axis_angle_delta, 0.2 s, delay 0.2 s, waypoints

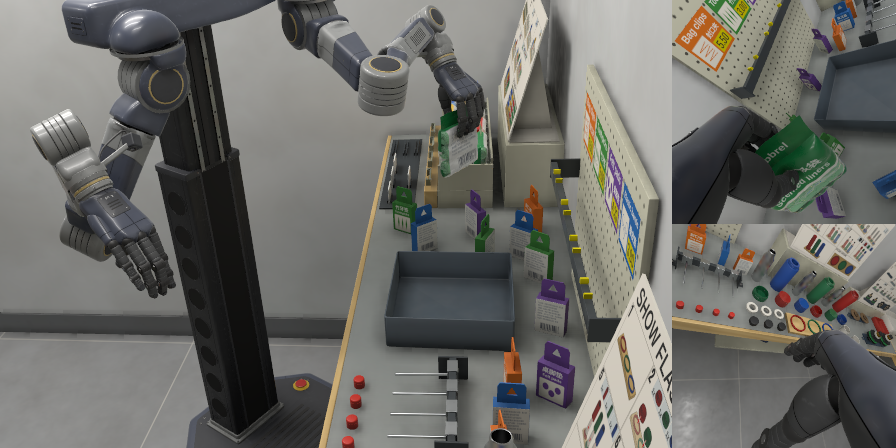R 291 -446 1108, 0 -1 -100, 100 0 0, 96, tips 15 -12 123, 21 106 124, 4 106 125, -13 107 122, -28 104 102. L 371 329 1082, 5 -1 -100, -94 34 -5, 10, tips 15 -35 123, 21 -62 126, 4 -60 125, -13 -58 122, -28 -58 109. Base. Camera 1200 -979 1708, -60 64 -48, 76 64 -9

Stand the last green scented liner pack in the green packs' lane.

right position: 0.0 0.0 0.0; rotation: 0.92 0.38 -0.10 0.4; thumb: 0.0 0.0 0.0
left position: -8.8 9.3 1.4; rotation: 0.01 -0.10 1.00 24.8; gripper: 0.1; thumb: 0.1 -0.9 -0.2; index: 0.0 0.7 -0.2; middle: 0.0 0.2 -0.1; ring: 0.0 0.3 0.0; little: 0.0 0.1 0.0
base: 0.0 0.0 0.0
